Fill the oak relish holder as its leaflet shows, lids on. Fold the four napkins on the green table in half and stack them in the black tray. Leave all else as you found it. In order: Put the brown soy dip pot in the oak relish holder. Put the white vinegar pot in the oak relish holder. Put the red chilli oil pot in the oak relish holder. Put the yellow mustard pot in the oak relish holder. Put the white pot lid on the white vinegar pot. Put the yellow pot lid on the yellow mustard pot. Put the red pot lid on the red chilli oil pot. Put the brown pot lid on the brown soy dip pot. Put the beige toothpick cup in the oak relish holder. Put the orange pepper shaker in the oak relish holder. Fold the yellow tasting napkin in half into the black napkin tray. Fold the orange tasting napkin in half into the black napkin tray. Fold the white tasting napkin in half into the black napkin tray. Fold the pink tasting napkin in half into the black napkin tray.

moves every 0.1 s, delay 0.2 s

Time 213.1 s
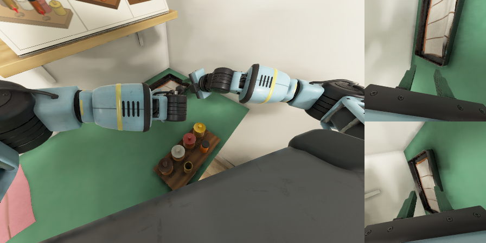C555 R507596369447555564536583458042e608562304 L467597337447555564536583458042e428540277 E481554

R502497495503501503500 L499497495503501503500
hold
R501500499
hold
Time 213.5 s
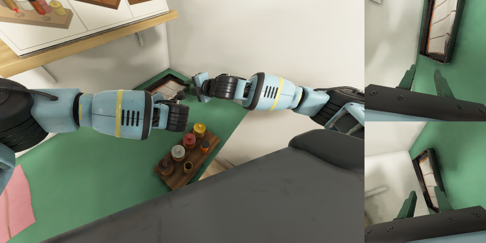C555 R508595366445550567532587461042e610564302 L467596335446550567532587462042e428539277 E481554

R500500500
hold
B500502506
B500505518
B500509531
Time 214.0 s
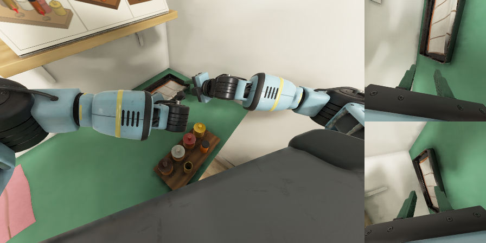C555 R508595366445550567532587461042e610564302 L467596335446550567532587461042e428539276 E481554

B500513542
B500517552
B500520560
B500522567
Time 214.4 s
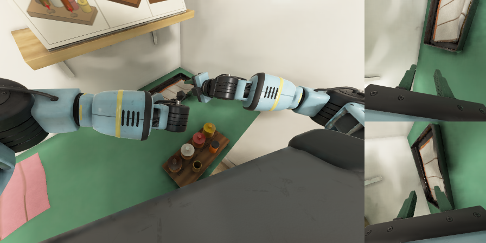C555 R508595366445550567532587461042e607564304 L467596335445550567532587461042e425539274 E481554

B499522571
B499523575
B499524575
B499523572
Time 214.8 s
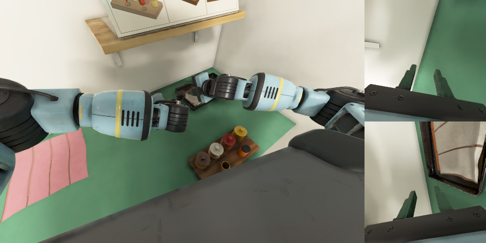C555 R508595366445550567532587461042e606564304 L467596335446550567532586461042e425539273 E481554

B500521568
B500519562
B500517554
B500514544
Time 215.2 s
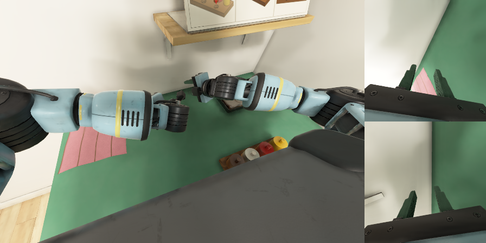C555 R508595366445550567532586461042e611564302 L467596335446550567532586461042e428539277 E481554

B500510533
B500507521
B500503509
hold
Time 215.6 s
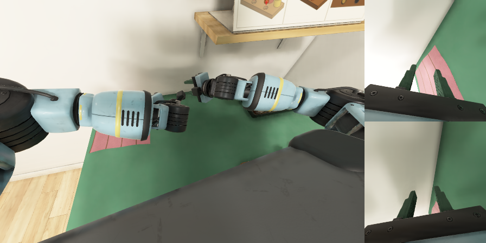C555 R508595366445550567532586461042e610564302 L467596335446550567532586461042e428539276 E481554

hold
hold
hold
hold
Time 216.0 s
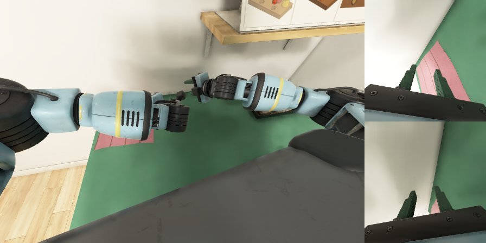C555 R508595366445550567532587461042e610564302 L467596335446550567532587461042e428539277 E481554

hold
hold
R497501498499501499500 L496501500499501499500
R493501495497503498500 L491501499497503498500
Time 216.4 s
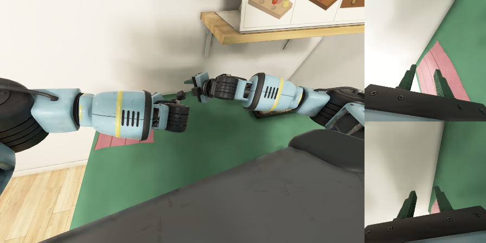C555 R508595366446550567532586461042e610564302 L467596335446550567532586461042e428539277 E481554

R487501492495504497500 L484501499495505497500
R483502489493506496500 L479502499493506497500
R479503486491508495500 L473504499491507496500
R476504484490509494500e464501517 L468504499490509494500e457491481
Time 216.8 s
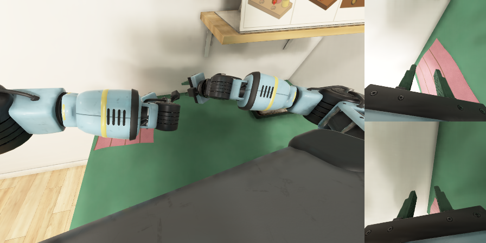C555 R502596362453559566533581451042e604565305 L459597334453559566532581451042e419538274 E481554

R473504482489510494500e458499517 L464504498489510493500e454490476
R472504481488511493500e454499515 L463505497488511493500e456492473
R472505481488511493500e451499513 L464504497488511494500
R473505481488510493500e451499510 L464505496488511494500
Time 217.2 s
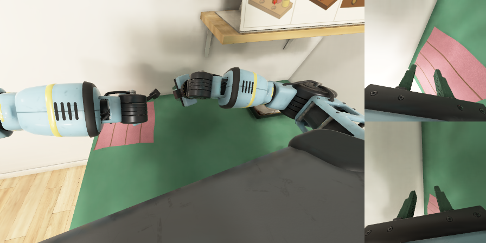C555 R490598354470574560530568433042e586565312 L443599333470574561531568433042e400534264 E481554

R475505482488509493500e454499506 L467506496487510494500
R475506483487509494500e456499502 L470506497486508494500
R477509486485508495500e461499500 L473509497485507495500
R479511488484506496500 L475511496485506496500
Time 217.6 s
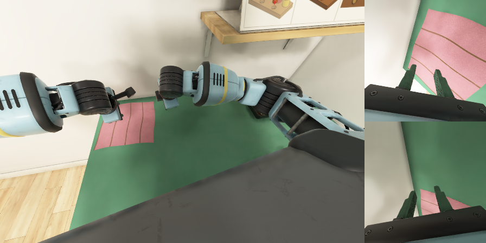C555 R479601346485587547525550417042e566565315 L429602332484587547526549417042e387532253 E481554

R480511489484505496500 L477512496484506496500
R480510488485505496500 L477511496484506496500
R481510489485506497500 L478510496485505496500
R483509490486505497500 L480509496486505497500
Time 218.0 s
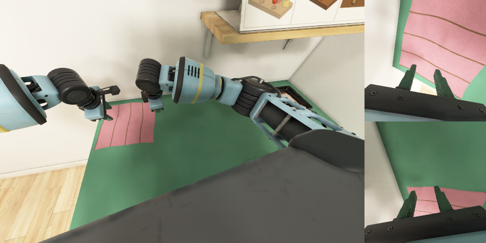C555 R470605341494596526520527406042e550565314 L419607330493596526520526406042e384534251 E481554

R485507491489504497500 L484508496489505498500
R488505493491503498500 L487506497491503498500
R492504495494502499500 L491504498493502498500e504502504
R495503497496502499500 L494503499496502499500e503499503
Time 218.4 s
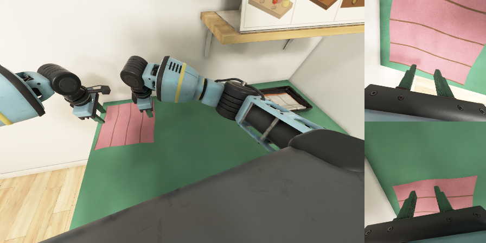C555 R464608337498600509515510402042e539565311 L412610328499600510515510402042e386537253 E481554

L497501500498501500500
hold
hold
R500504500499500500500 L500505500499500500500
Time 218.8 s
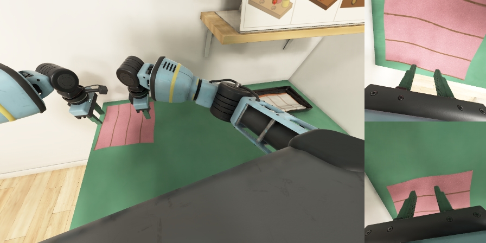C555 R463609336499600507514507401042e536565310 L411611328499600507514507401042e387537254 E481554

R499509499497500500500 L499510499498500500500
R499514499496500499500 L499514499497500499500
R500516500497500499500 L499516500496500499500
R500516500497500500500 L499517500497500500500
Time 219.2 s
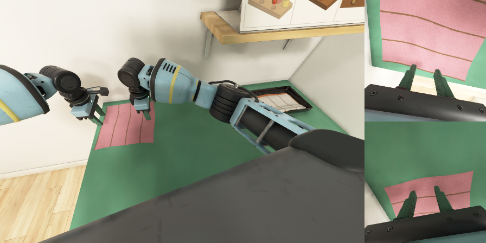C555 R462614336500600502514502401042e535566309 L411616328500600503514503401042e388539255 E481554

R500515500 L499514500498500500500
R500512499499500500500e499502499 L499512500
R500509500 L500509500
R500506501 L500506500
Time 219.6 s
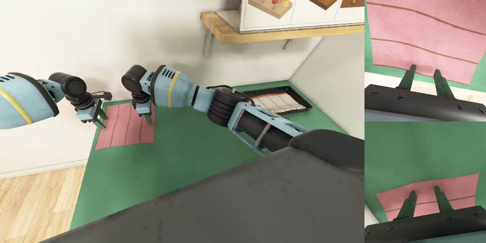C555 R462620336500600500514500401042e534569308 L410622328500600500514500401042e390544257 E481554

R500505500 L500505500
R500503500 L500503500
R500503500 L500503500
hold
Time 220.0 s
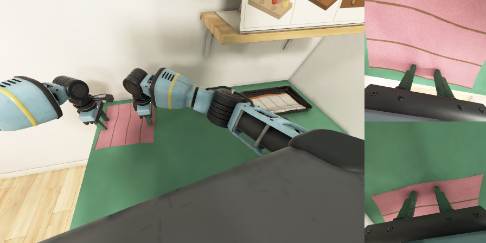C555 R462621336500600500514500401042e534569308 L410623328500600500514500401042e390545257 E481554

hold
R500503500500500500496 L500503500500500500495
hold
hold
hold
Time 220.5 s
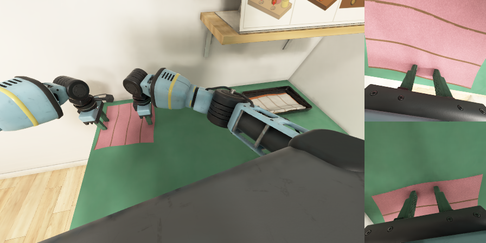C555 R462621336500600500514500401038e534569308 L410623328500600500514500401037e390545257 E481554

R500503501500500500494 L500503501500500500495
hold
hold
hold
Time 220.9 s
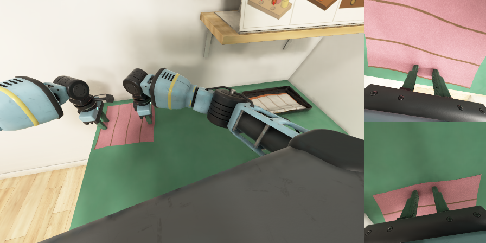C555 R462621336500600500514500401033e534569308 L410623328500600499514499401033e390545258 E481554

R500503501500500500495 L500503502501500500494
hold
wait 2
R500503501500500500495 L499503501501500499496
hold
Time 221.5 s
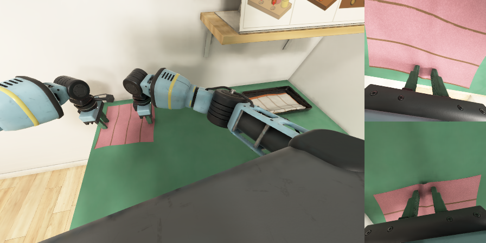C555 R462621336500600500514500401028e534569308 L410623328499600499514500401027e390545258 E481554

L500503501500500500500
hold
hold
hold
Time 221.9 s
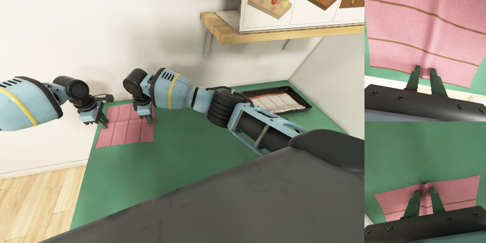C555 R462621336500600500514500401024e534569308 L410623328500600499514500401024e390545258 E481554

R500503500501500500500
R500503500501500500496 L499503501500500500495
hold
hold
hold
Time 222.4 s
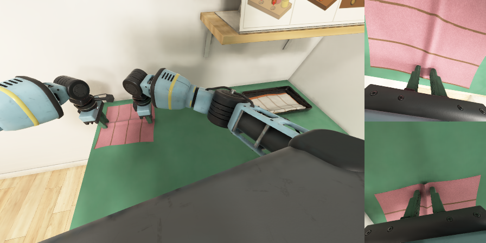C555 R462621336500600500514500401020e534569308 L410623328500600499514499401019e390545258 E481554

R500503502500500500495 L500503500500500500496
hold
hold
R500503502501500500497 L500503500500500499497
